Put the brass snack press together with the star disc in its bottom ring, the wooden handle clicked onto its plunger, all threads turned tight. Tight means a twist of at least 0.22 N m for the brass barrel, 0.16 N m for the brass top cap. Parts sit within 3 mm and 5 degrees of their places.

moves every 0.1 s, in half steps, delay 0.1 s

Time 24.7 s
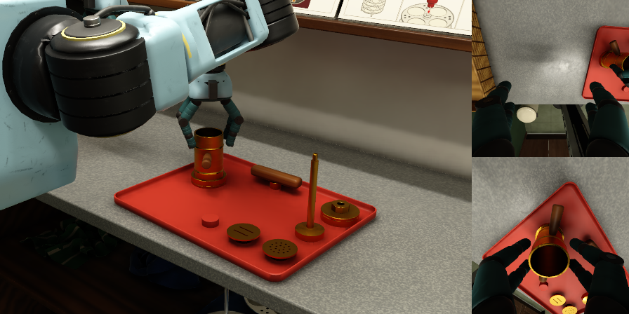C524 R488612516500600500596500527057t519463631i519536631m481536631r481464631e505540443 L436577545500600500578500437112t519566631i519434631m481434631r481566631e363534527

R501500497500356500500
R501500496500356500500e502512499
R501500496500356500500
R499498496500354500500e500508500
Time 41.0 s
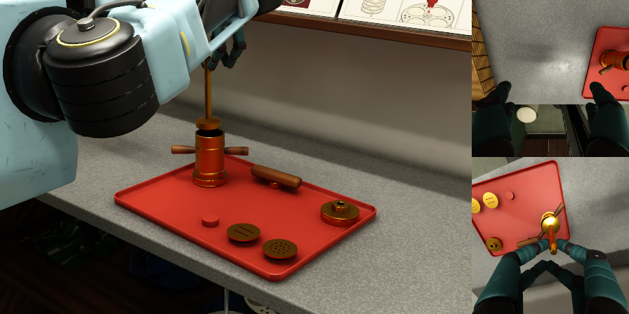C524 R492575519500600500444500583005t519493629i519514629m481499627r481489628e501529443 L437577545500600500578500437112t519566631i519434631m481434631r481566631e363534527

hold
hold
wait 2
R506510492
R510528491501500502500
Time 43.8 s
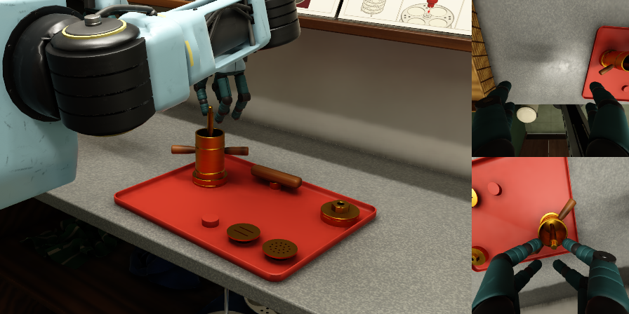C524 R493598518499600500443499582041t519474631i519530631m481518630r481474630e506539442 L436577545500600500578500437112t519566631i519434631m481434631r481566631e363534527

R570472442500432500500i500511500m500520500r500486500
R592512426499410498500m500509499
R605542416499398498500e570518425
R612560409499390498500
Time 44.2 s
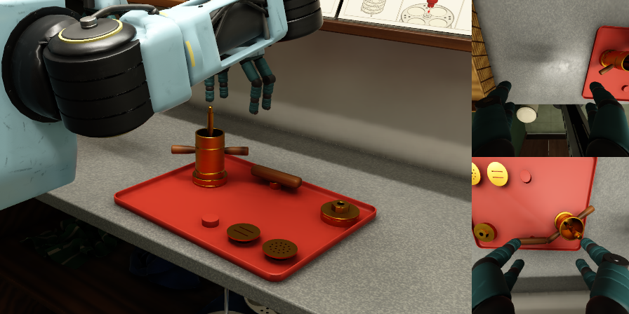C524 R503591511499600500419499559088t519449631i519552631m481550631r481449632e514536434 L436577545500600500578500437112t519566631i519434631m481434631r481566631e363534527

R611566408499386498500m500501500
R611566408499386498500
R611566408499386498500e544532421
R609566408499388498500e536528421
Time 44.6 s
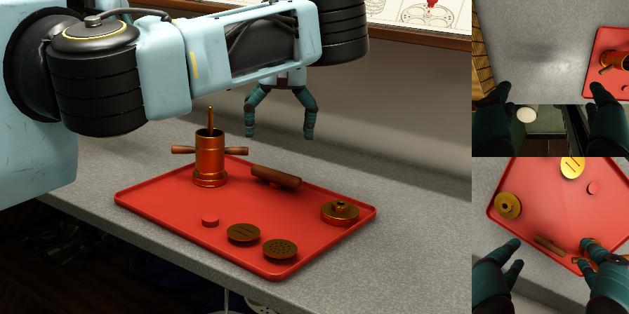C524 R522602497500600500400500499088t519448631i519552631m481552631r481448631e525541420 L437577545500600500578500437112t519566631i519434631m481434631r481566631e363534527

R606566411499392498500
R593562424499404498500
R575558438499422498500
R548550459499450498500
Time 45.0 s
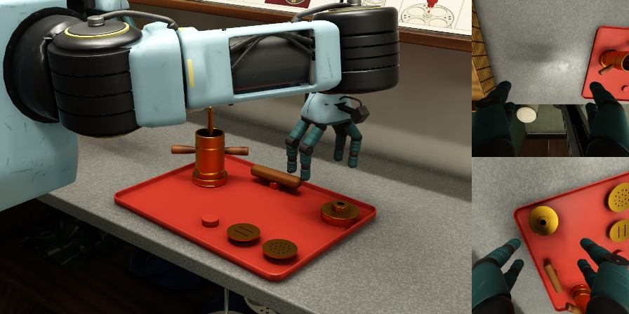C524 R540613483500600500418500442088t519448631i519552631m481552631r481448631e531546407 L437577545500600500578500437112t519566631i519434631m481434631r481566631e363534527

R524540477500474500500
R508526491
R501514496500496500500
hold
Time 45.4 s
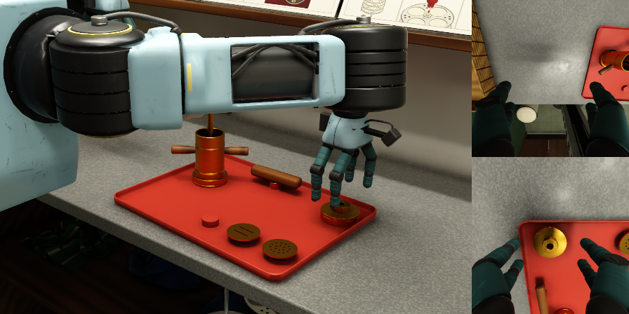C524 R546620478500600500433500426088t519448631i519552631m481552631r481448631e532549404 L437577545500600500578500437112t519566631i519434631m481434631r481566631e363534527

hold
R497498499
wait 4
R496498501
hold
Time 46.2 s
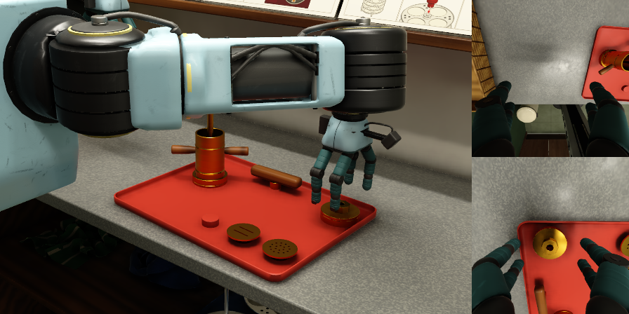C524 R546621478500600500434500425088t519448631i519552631m481552631r481448631e532549404 L437577545500600500578500437112t519566631i519434631m481434631r481566631e363534527

hold
hold
hold
R498512501t500506501i500495500m500495500r500504500
R498526501
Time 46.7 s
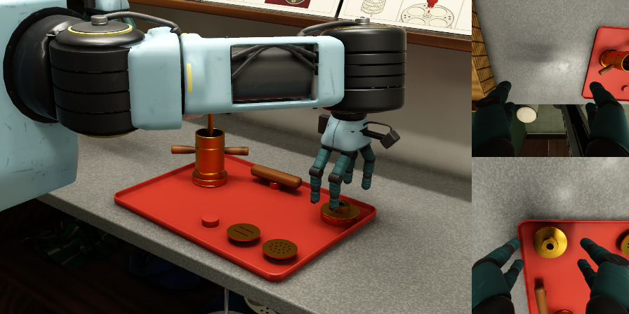C524 R546621478500600500434500425088t519448631i519552631m481552631r481448631e532549404 L437577545500600500578500437112t519566631i519434631m481434631r481566631e363534527

R498542501t500506500m500495500
R499550498t500504500i500495500m500495500r500504500
R499546498t500504500i500495500m500495500r500504500
R499536496t500505500m500495500r500504500
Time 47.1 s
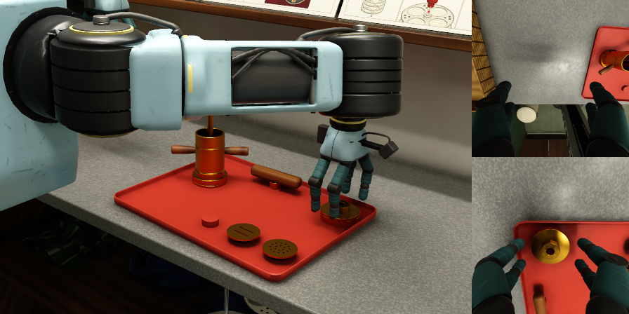C524 R546626479500600500434500425076t519455631i519547631m481547631r481452631e532552405 L437577545500600500578500437112t519566631i519434631m481434631r481566631e363534527

R497520499i500495500m500495500r500504500
Rt500504500i500495500m500495500r500504500
R497502499t500505500i500495500m500495500r500504500
Rt500505500i500495500m500495500r500504500
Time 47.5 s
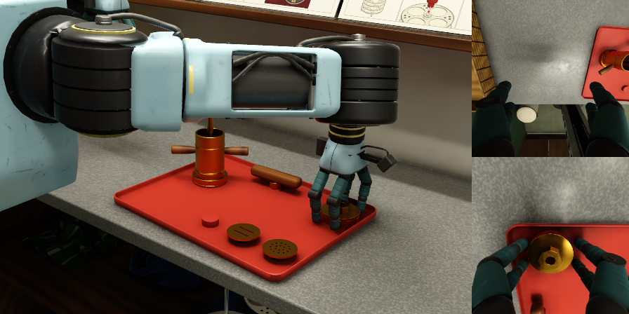C524 R546631479500600500434500425066t519460631i519542631m481541631r481457631e531554406 L437577545500600500578500437112t519566631i519434631m481434631r481566631e363534527

Rt500505500i500495500m500495500r500504500
Rt499500500i500495500m500495500r500504500
Rt500499500i500500499m500495500r500504500
Rm500499500r500505500
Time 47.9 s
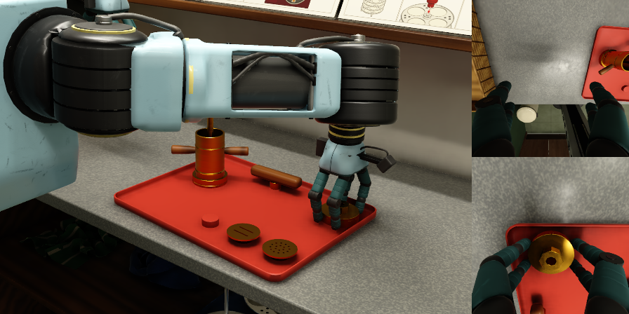C524 R546631479500600500434500425058t519464631i519538631m481536631r481461631e531554406 L437577545500600500578500437112t519566631i519434631m481434631r481566631e363534527

R499498498i500501500m500501500r500505500
Rr500505500
Rr500505500
Ri500499500m500499500r500501500
Rt500516497i500475496m500476495r500523494
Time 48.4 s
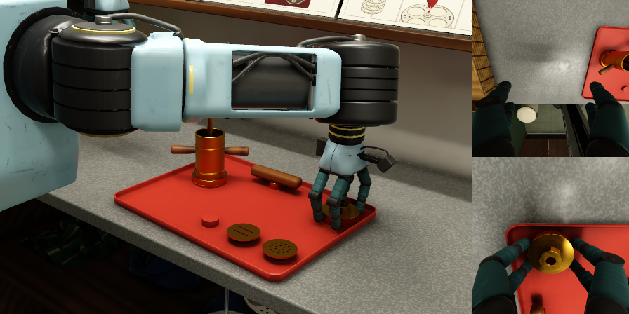C524 R546631479500600500434500425061t519462631i519539631m481537631r481466632e531554406 L437577545500600500578500437112t519566631i519434631m481434631r481566631e363534527

Rt500531491i500454484m500455483r500543482
Rt500539484i500443470m500445469r500554467
Ri500445470r500553468
Rt499536486
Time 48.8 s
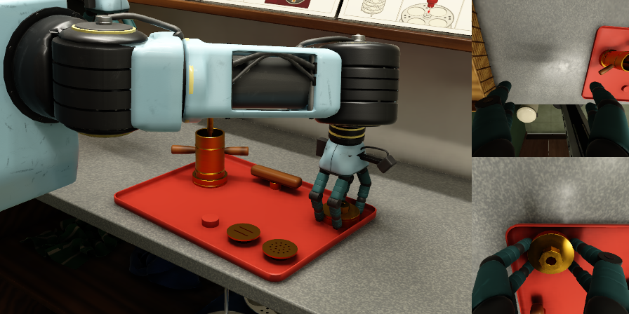C524 R546631479500600500434500425052t520467630i519535631m481532631r481470631e531554406 L437577545500600500578500437112t519566631i519434631m481434631r481566631e363534527

Rr500551469
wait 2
R496482499e500486506
R489466506500498500500
R467446521500490500500
R441430538500480500500
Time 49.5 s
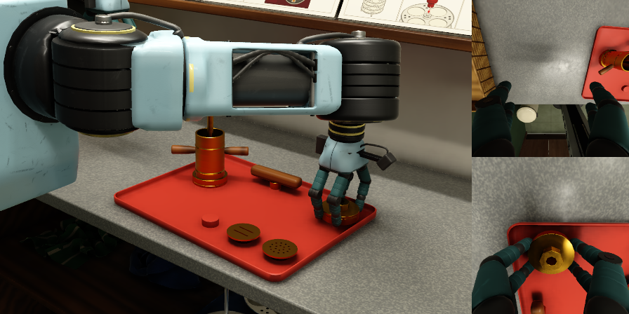C524 R545629479500600500434500425052t520468630i519536631m481532631r481470631e531553406 L437577545500600500578500437112t519566631i519434631m481434631r481566631e363534527

R415420555500470500500
R397416567499464498500
R389416572500462500500e473464567
R385416575500460500500
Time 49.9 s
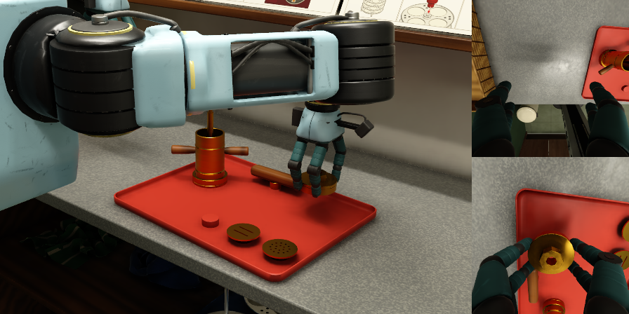C524 R534618487500600500445500417052t520468630i519535631m481532631r481470631e530548411 L437577545500600500578500437112t519566631i519434631m481434631r481566631e363534527

R385416575500460500500
R383416575500460500500
R385416573500460500500
R385418573501462502500e436468582
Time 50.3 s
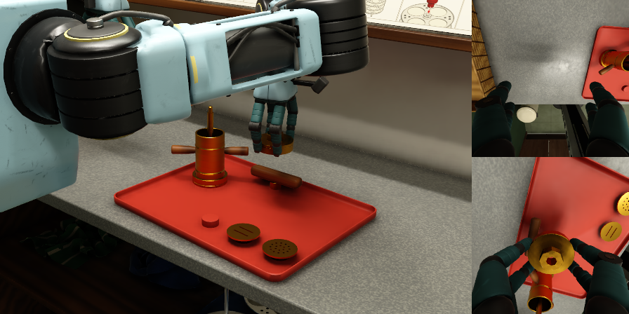C524 R515604499501600500465500406052t520468630i519535631m481532631r481470631e524542423 L437577545500600500578500437112t519566631i519434631m481434631r481566631e363534527

R390422569501464502500e430468577
R399428564500466500500e426470570
R416444552502470499500
R434464538502478499500
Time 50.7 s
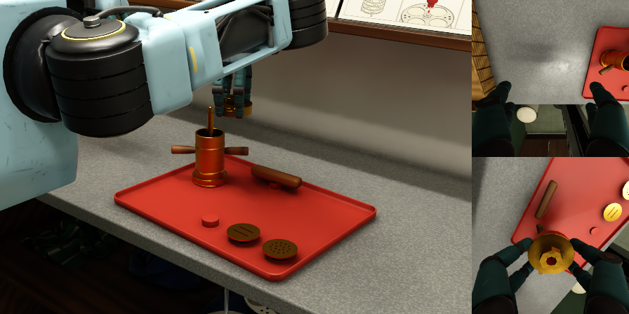C524 R497591511500600499486499401052t520468630i519535631m481532631r481470631e513537436 L436577545500600500578500437112t519566631i519434631m481434631r481566631e363534527

R461492521503486501500
R480510511
R494514502
hold
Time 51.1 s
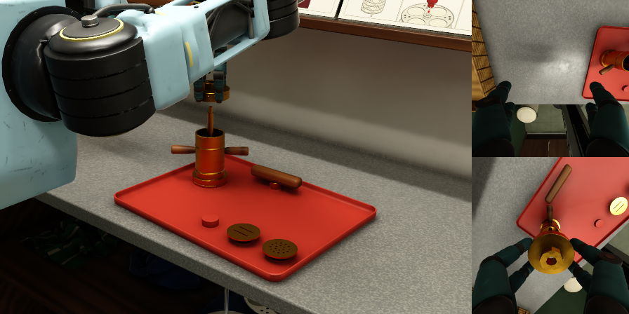C524 R488588516500600500496500400052t520468630i519535631m481532631r481470631e506536441 L436577545500600500578500437112t519566631i519434631m481434631r481566631e363534527

R499502496t498535487i501445470m501447469r501551470
Ri501445470m501447469r501551470
Ri501445470m501447469r501551470
Ri501445470m501447469r501551470
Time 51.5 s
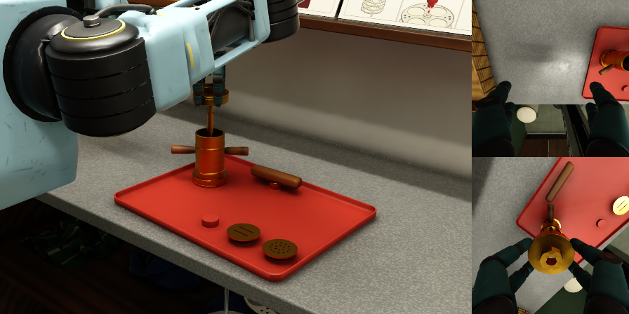C524 R488590516500600500496500400052t520468630i519535631m481532631r481470631e506537441 L436577545500600500578500437112t519566631i519434631m481434631r481566631e363534527

Ri501445470m501447469r501551470
R501498496i501445470m501447469r501551470
R503498495i501445470m501447469r501551470
Ri501445470m501447469r501551470
R503498495i502445470m501447469r502551470
Ri502445470m502447469r502551470
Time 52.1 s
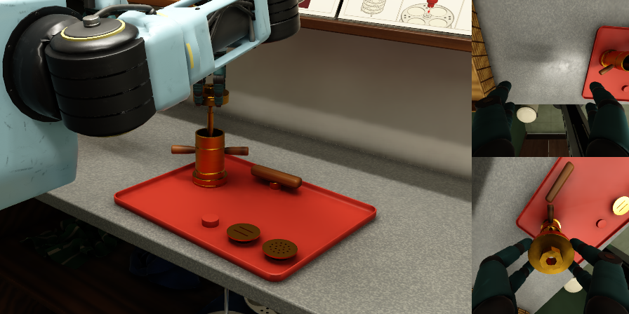C524 R488590516500600501496501400052t520467630i519535631m481532631r481470631e506537441 L436577545500600500578500437112t519566631i519434631m481434631r481566631e363534527

Ri502445470m502447469r502551470
Ri502445470m502447469r502551470
Ri502445470m502447469r502551470
Ri502445470m502447469r502551470
Ri502445470m502447469r502551470
Ri502445470m502447469r502551470
Ri502445470m502447469r502551470
Ri502445469m502447469r502551470
R499504496i502445469m502447469r502551470
R497516497i502445469m502447469r502551470
R497530497i502445469m502447468r502551469
R497542497i502445469m502447468r502551469
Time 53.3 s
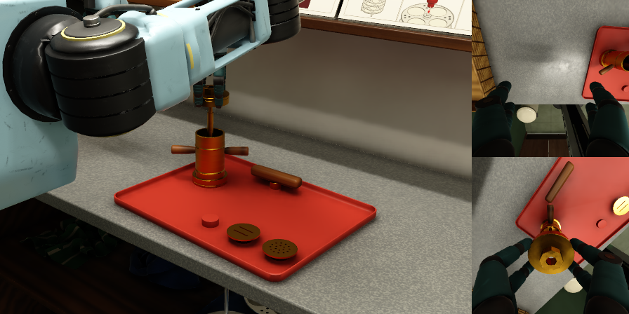C524 R488591516500600500496500400052t520467630i519535631m481532631r481470631e507538441 L436577545500600500578500437112t519566631i519434631m481434631r481566631e363534527

R499546496i502445469m502447469r502551470
R499538496i502445469m502447469r502551470
R501526496i502445469m502447469r502551470
R501514496i502445469m502447469r502551470
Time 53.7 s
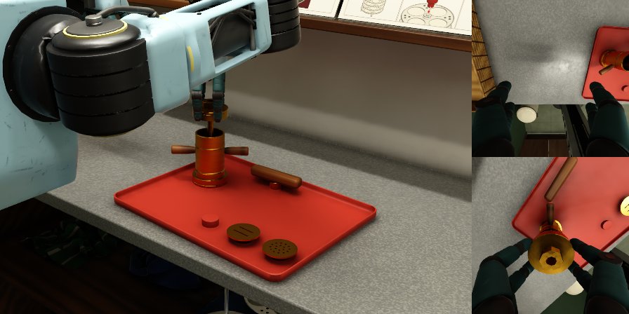C524 R487598516500600500496500400052t520467630i519535631m481532631r481470631e507541441 L437577545500600500578500437112t519566631i519434631m481434631r481566631e363534527

Ri502445469m502447469r502551470
Ri502445469m502447469r502551470
Ri502445469m502447469r502551470
Ri502445469m502447469r502551470
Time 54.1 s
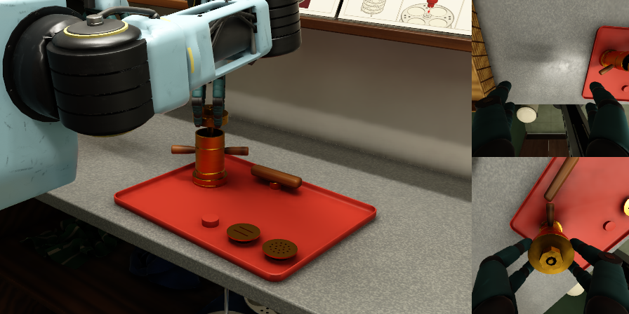C524 R488600516500600501496500400052t520467630i519535631m481532631r481470631e507542441 L436577545500600500578500437112t519566631i519434631m481434631r481566631e363534527

Ri502445469m502447469r502551470
R499508496i502445469m502447469r502551470
R499520496i502445469m502447468r502551470e496504506
R499532496i502445469m502447468r502551470
R499540498i502445469m502447468r502551470
R501536497i502445469m502447468r502551470
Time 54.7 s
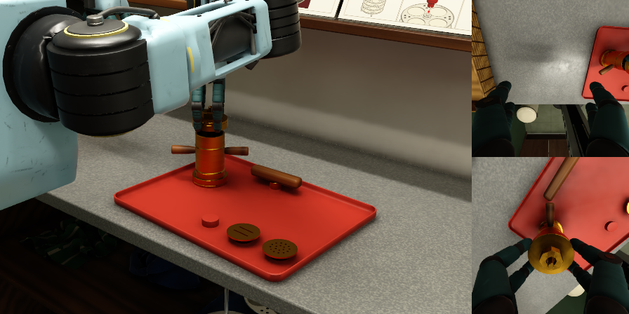C524 R487603516500600500496500400052t520467630i519535631m481532631r481470631e507543441 L436577545500600500578500437112t519566631i519434631m481434631r481566631e363534527

R501528497i502445469m502447468r502551470
R501514496i502445469m502447468r502551470
Ri502445469m502447468r502551470
Ri503446469m502447468r503552469
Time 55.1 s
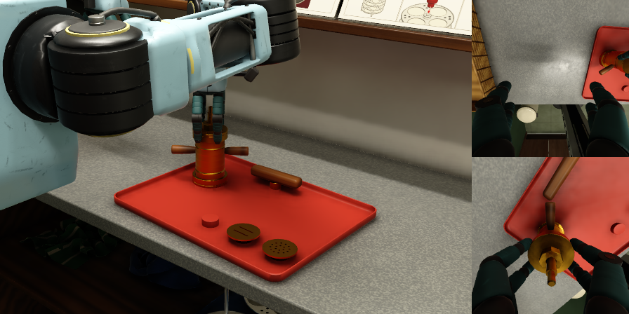C524 R487608516500600500496500400052t520467630i519535631m481532631r481470631e507545442 L436577545500600500578500437112t519566631i519434631m481434631r481566631e363534527

R501502496500500500500i503446469m503448468r503552469
Ri503446469m503448468r503551470
Ri503446469m503448469r503551470
R501504496500510500500i503446469m503448469r503551470
R501506496500530500500i503446469m503448469r503551470
R501508496500560500500i503446469m503448469r503551470
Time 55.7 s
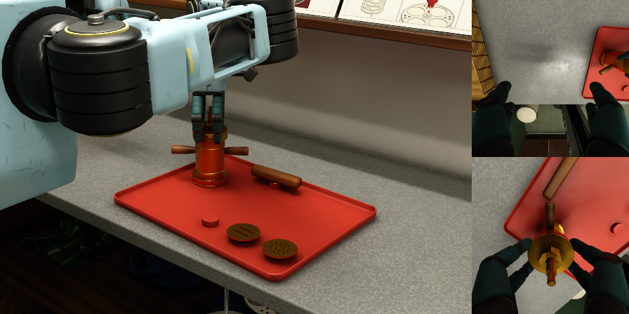C524 R487608516500600500495500400052t520467630i519535631m481532631r481470631e507545442 L436577545500600500578500437112t519566631i519434631m481434631r481566631e363534527

R501508496500598500500i503446469m503448469r503551470e497504503
R501508496500626500500i503446469m503448469r503552470e496500501
R501508496500644500500i503446469m503448469r503552470e495498504
R498508494501650502500i503446469m503448469r503552470e497496503
